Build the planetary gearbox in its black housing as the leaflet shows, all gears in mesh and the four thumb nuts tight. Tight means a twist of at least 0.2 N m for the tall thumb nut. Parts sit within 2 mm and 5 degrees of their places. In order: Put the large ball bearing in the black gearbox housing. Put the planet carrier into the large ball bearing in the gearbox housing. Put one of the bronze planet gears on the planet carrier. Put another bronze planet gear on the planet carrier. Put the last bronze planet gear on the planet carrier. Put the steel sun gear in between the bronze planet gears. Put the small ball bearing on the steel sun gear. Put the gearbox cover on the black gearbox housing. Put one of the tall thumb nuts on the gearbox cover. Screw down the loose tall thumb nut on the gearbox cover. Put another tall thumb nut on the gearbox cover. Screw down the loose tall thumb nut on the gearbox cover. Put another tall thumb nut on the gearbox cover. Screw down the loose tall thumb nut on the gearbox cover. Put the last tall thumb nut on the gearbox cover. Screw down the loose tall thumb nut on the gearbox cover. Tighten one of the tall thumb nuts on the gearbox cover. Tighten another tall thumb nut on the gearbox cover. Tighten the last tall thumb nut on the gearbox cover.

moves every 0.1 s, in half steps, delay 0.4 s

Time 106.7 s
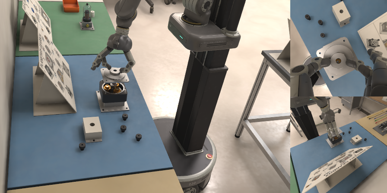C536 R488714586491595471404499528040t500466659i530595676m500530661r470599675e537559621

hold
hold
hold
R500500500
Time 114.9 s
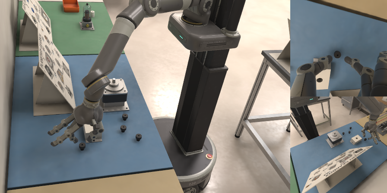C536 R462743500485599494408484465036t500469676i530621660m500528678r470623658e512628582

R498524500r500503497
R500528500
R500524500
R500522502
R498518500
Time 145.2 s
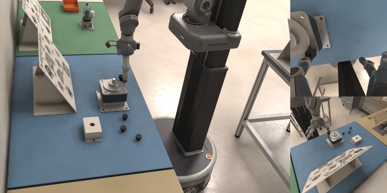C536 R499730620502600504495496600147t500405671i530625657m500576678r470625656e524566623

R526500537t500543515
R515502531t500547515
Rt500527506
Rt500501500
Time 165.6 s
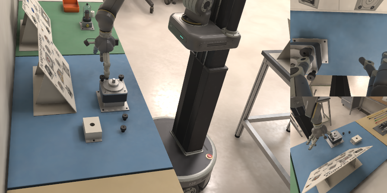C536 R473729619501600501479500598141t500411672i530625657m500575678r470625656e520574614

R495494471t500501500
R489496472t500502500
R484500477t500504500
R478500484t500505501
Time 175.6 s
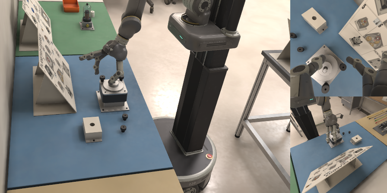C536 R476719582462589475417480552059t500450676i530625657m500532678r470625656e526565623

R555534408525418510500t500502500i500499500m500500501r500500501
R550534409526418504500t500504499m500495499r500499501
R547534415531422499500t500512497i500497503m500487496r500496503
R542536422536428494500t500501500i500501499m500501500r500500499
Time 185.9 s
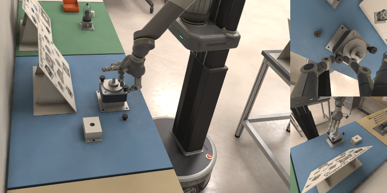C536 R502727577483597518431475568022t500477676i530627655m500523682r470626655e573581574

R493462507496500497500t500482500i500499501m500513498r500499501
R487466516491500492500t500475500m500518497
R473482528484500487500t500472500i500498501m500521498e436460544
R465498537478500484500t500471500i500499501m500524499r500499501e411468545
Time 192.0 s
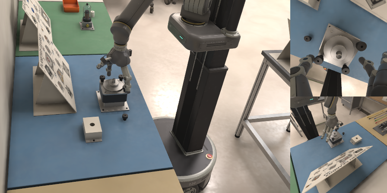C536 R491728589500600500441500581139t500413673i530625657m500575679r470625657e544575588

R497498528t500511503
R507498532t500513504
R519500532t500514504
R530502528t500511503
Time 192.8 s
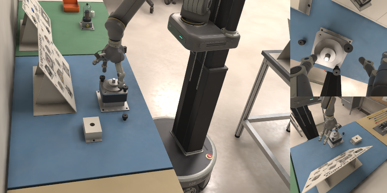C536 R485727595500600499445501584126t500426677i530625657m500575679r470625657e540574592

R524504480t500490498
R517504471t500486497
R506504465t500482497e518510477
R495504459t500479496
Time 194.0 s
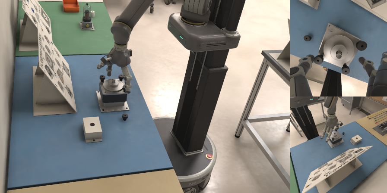C536 R492728589500600500441500581139t500412672i530625657m500575679r470625657e544575588

R496500499t500510503
R484498497t500510503
R475498502t500510503
R472498507t500511503
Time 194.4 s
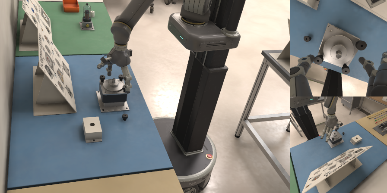C536 R492728589500600500442501581137t500414673i530625657m500575679r470625657e544575588

R475496516t500512503
R481496525t500512502
R493496531t500512502
R504498533
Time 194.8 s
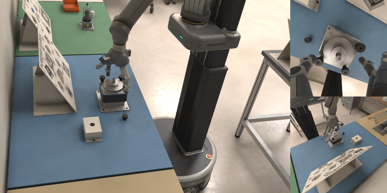C536 R489728588500600499442501581134t500417675i530625657m500575679r470625657e543576588

R516500527
R521500522t500501500
R522502516t500497499
R523502508t500495499
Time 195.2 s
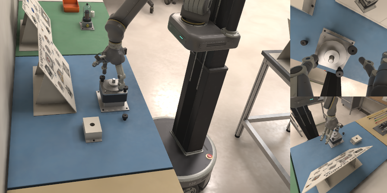C536 R485727593500600499443500582124t500428677i530625657m500575679r470625657e540576590

R524502502t500493499
R527502495t500491499
R525504484t500489498
R519506473t500486497
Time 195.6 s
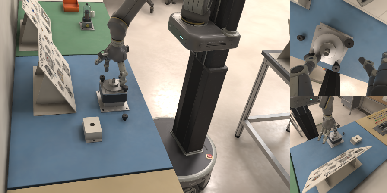C536 R488727597500600500442500582120t500432678i530625657m500575679r470625657e540574592

R508506467t500484497
R496504463t500482496
R486502463t500483496
R475500471t500489497
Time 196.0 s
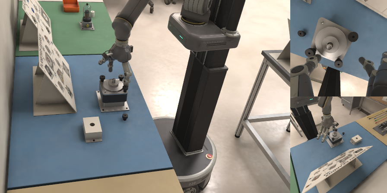C536 R494728597500600499441501581119t500433678i530625657m500575679r470625657e542573592

R474500485t500496499
R477496494t500499500
R478496498t500503501
R475496504t500506502
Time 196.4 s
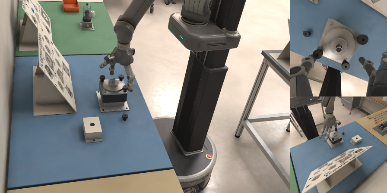C536 R494728590500600500440501580136t500415674i530625657m500575679r470625657e544575589

R478496512t500508502
R484496520t500509502
R493498527t500511503
R503498531t500512503
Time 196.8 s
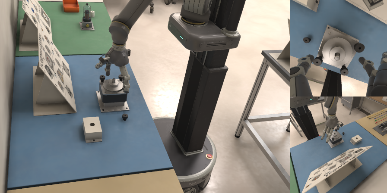C536 R489728589500600500442500581139t500412673i530625657m500575679r470625657e543576588

R513500533t500514503
R523502532t500515503
R531506530t500514503
R540508527t500514503
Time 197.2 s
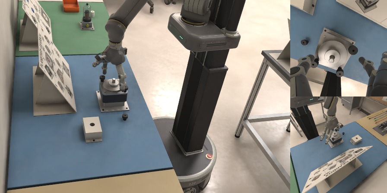C536 R485727591500600499443501582138t500413673i530625657m500575679r470625657e541576589

R547508522t500515503
R553510519t500515503
R557512512t500514503
R556514506
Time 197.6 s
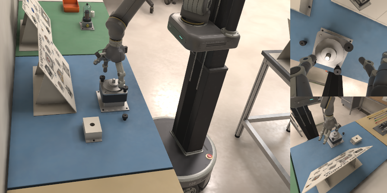C536 R486727594499600497448502586134t500418674i530625657m500575679r470625657e540574593

R553516499
R545518496t500505501
R538520494t500500501
R529520495t500494500
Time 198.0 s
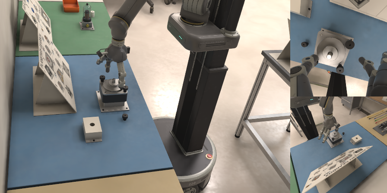C536 R488726593498600496453503588125t500427676i530625657m500575679r470625657e542572593

R519518495t500489500
R511518496t500484499
R504516499t500481498
R499510506t500480497
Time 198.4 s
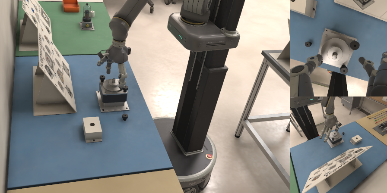C536 R489726590499600495451504587114t500438678i530625657m500575679r470625657e543573592

R496502511t500481496
R495500517t500483496
R500500522t500486496
R510498526t500490496
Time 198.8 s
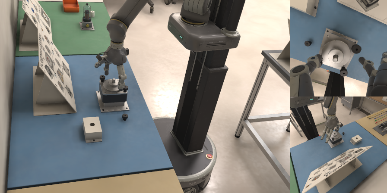C536 R487727589501600497446503584118t500433678i530625657m500575679r470625657e542576590

R518498527t500494497
R526498527t500498498
R536500525t500500499
R543504522t500502500
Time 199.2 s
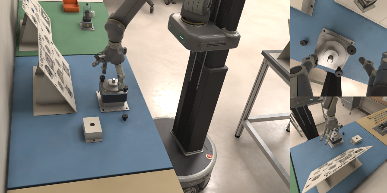C536 R485727592500600499444501583134t500417676i530625657m500575679r470625657e540576590

R552506517t500503501e510492502
R560508515t500504502e514492500
R568510508t500504502e514492500
R573512499t500503501e515494496
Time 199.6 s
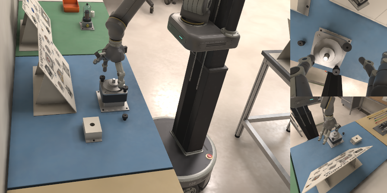C536 R485727595498600499448500585137t500415673i530625657m500575679r470625657e540574592

R573516488
R571518478
R569520479t500488499
R563520489t500480498
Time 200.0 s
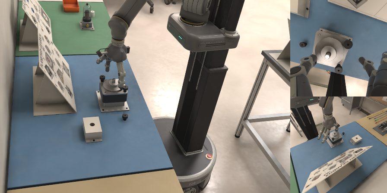C536 R487726594497600497454502589130t500422676i530625657m500575679r470625657e542573592

R561522498t500472497
Rt500465495
Rt500461493
R548520504t500457491
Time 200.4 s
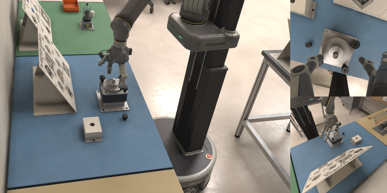C536 R490726589497600496453503588109t500442677i530625657m500575679r470625657e545572591

R525514508t500453489
R506508511t500452487
R490506510t500460486
R462492508t500494497
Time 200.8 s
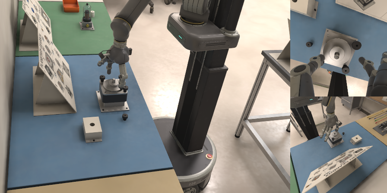C536 R489725589497600495451503587108t500444678i530625657m500575679r470625657e545572591

R464484510t500517506
R481474507t500523508
R494458501t500519506
R500460500t500511503
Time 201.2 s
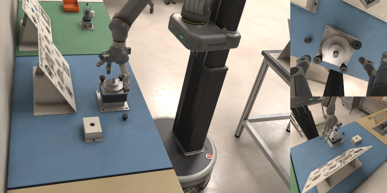C536 R489726590501600498444502583152t500400669i530625657m500575679r470625657e543575590

hold
R500498500
hold
R500500498
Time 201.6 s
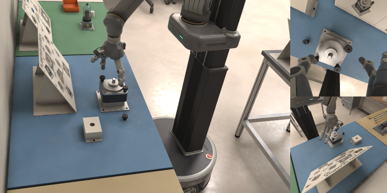C536 R483719592500600499442501581133t500418675i530625657m500575679r470625657e545572592

hold
R500500498
hold
hold
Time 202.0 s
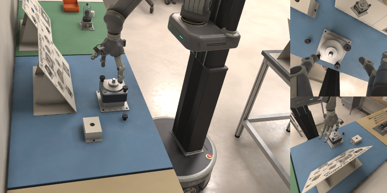C536 R483718592500600500442500581129t500422676i530625657m500575679r470625657e545571592

hold
R508482487498486512500t500508500m500493499
R517468474496472522500t500511500m500489499
R521476471494466523500m500489499e542464526
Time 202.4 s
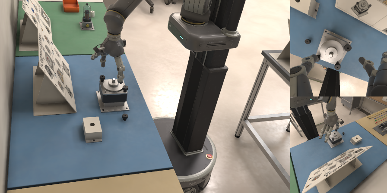C536 R483718591500600500442500581129t500423676i530625657m500575679r470625657e545571592

R519496475494468521500t500508500m500488500
R514506476495470519500t500506500m500487500
R514506476493470517500t500506500m500487500
R516504478493472517500t500507500m500487500
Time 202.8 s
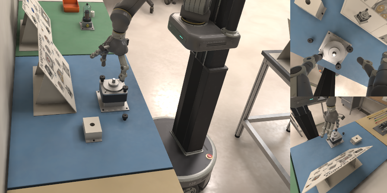C536 R485713588490599497431496572114t500430676i530625657m500567678r470625657e550567595

R511504482496476513500t500508500m500487500
R509506483498478510500t500509500m500488500
R511506484497480508500t500509500m500488500
R511504484497482508500t500509500m500488500
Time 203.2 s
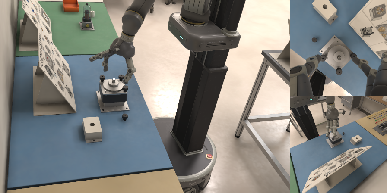C536 R489714582478597488417487555093t500436676i530625657m500553678r470625657e551562602

R509504485497480508500t500511500m500488500e460502546
R509504483497480508500t500512500m500496500e463506536
R509506481497480508500t500512500m500496500e467506527
R515512472498468510500t500512500e465514514
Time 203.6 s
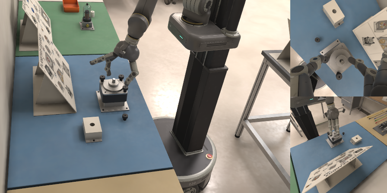C536 R491716578472595483411481541070t500445676i530625657m500539678r470625657e542560613

R523524459504450513500t500512500e462524499
R527534450509434516500t500501500i500499501m500498500e465530478
R530542446516426515500t500506498i500497503m500487497r500496503e475534457
R527548448521420510500t500505500i500499500m500499500r500499500e488536443
